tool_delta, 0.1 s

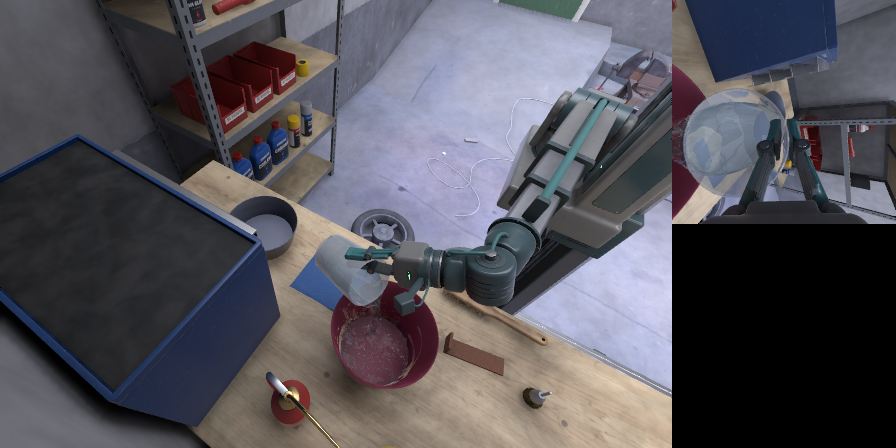R 62 504 304, -86 38 34, -25 -90 35, 7. Base. Camera 1628, 4 80 60, 100 -5 0

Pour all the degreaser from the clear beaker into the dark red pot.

R503498493491500495494 B500500500
